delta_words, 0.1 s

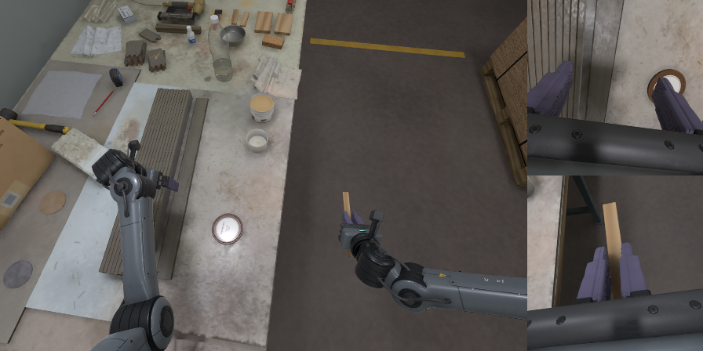R 256 746 225, 4 66 75, 100 0 -5, 17. L -326 744 325, 13 97 19, 99 -12 -8, 94. Base. Head 0 64. Camera 950, 0 90 44, 100 0 0

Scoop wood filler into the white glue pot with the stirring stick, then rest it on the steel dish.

R away 2 close 17 L up 1 away 2 B553487547 E500500
